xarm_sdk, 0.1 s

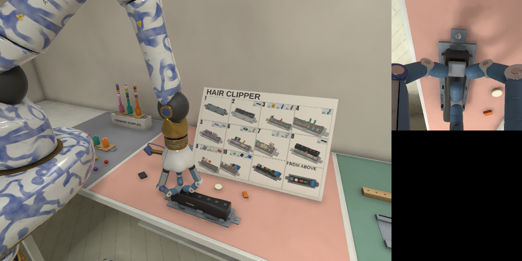R 263 -290 46, 1 -1 -100, 90 -43 2, 23, tips 0 -21 133, 17 11 133, -14 8 130. Base. Camera -145 -545 467, 81 40 -44, 43 -90 -2
arm.set_servo_cartesian([263.0, -290.4, 46.2, 179.1, 0.2, 64.5])
arm.set_gripper_position(136)
arm.move_thumb(0.0, -21.3, 132.7)
arm.move_index(17.2, 11.5, 132.8)
arm.move_middle(-14.1, 7.7, 130.2)
base.move(0.0, 0.0, 0.0)

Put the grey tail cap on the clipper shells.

arm.set_servo_cartesian([263.0, -290.5, 46.0, 179.1, 0.3, 64.5])
arm.set_gripper_position(140)
arm.move_thumb(0.0, -22.3, 132.7)
arm.move_index(18.2, 11.5, 132.8)
arm.move_middle(-15.1, 7.7, 130.2)
